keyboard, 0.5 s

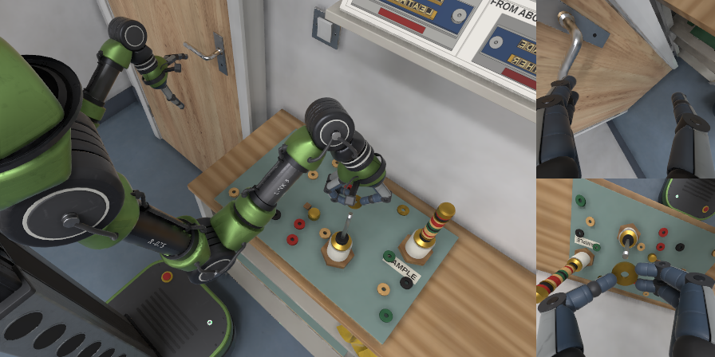R 174 702 407, 5 100 -2, -95 6 32, 22, tips 0 -20 129, 12 20 131, -12 19 131. L -282 778 883, 37 76 54, -3 59 -81, 126, tips 0 75 145, 12 -74 147, -12 -74 147. Base. Camera 1775, -2 83 56, 100 2 0

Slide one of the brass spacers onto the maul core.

R> a4 f24 s13 j1 x15
